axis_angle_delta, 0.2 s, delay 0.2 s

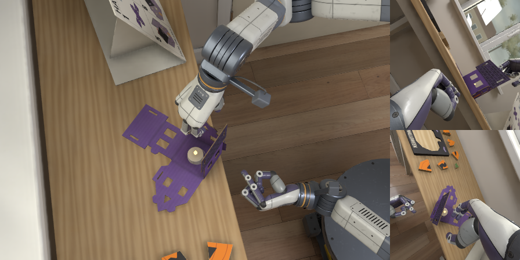R 572 -191 868, -22 -25 -94, 82 49 -31, 40, tips 15 19 124, 23 74 125, 6 74 126, -10 40 65, -21 40 59. L 495 -114 686, 60 -77 22, -79 -62 0, 0, tips 21 -44 80, 17 -47 124, 6 -44 74, -10 -40 66, -22 -39 60. Camera 690 287 1835, -8 -43 -90, -98 21 -1

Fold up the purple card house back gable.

right position: 0.1 -0.4 -0.1; rotation: 0.04 -0.02 -1.00 28.4; thumb: 0.0 0.0 0.0; index: 0.0 0.1 0.0; middle: 0.0 0.0 0.0; ring: 0.0 0.0 0.1; little: 0.0 0.0 0.0
left position: 0.0 0.0 0.0; rotation: -0.99 0.02 -0.15 0.2; thumb: 0.0 0.0 0.0; index: -0.1 -0.1 0.1; middle: 0.0 0.0 0.1; ring: 0.0 0.0 0.0; little: 0.0 0.0 0.0
